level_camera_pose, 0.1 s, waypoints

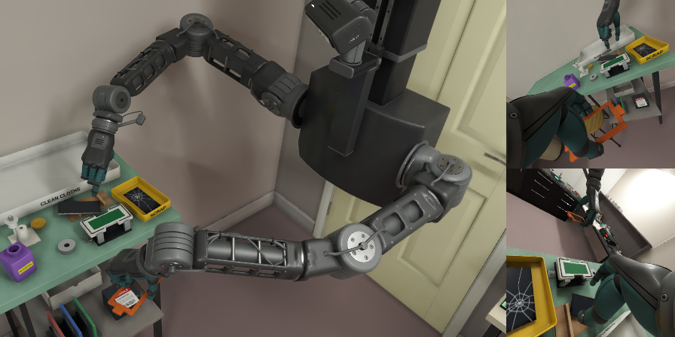R -323 825 935, -18 98 -10, -1 -10 -99, 35, tips 15 12 124, 15 81 126, 6 44 74, -10 41 66. L -168 830 623, 0 100 0, 90 0 -43, 54, tips 15 -11 124, 23 -80 125, 6 -80 125, -10 -43 56. Base. Camera 907, 6 62 78, 100 -9 0
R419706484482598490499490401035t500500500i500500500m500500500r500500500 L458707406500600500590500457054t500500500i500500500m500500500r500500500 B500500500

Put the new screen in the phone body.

R410707481476596485519490402035m500500499r500500499 L458708406500600500591500457039t502472495i500512498m499514497
